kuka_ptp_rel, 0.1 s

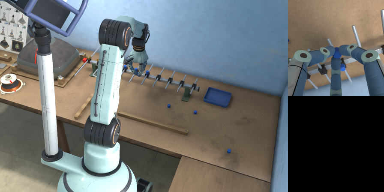R joints -6 10 101 -1 56 -32, 450 53 872, -1 1 -100, 78 62 0, 10, tips 0 -11 146, 12 7 146, -13 7 146. Torso joints 110. Base. Camera -751 -471 1915, 68 28 -68, 38 -92 0

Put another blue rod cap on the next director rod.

PTP_REL {A1 2.35, A2 2.86, A3 -4.40, A4 0.67, A5 1.62, A6 0.49}
GRIP(0.0)
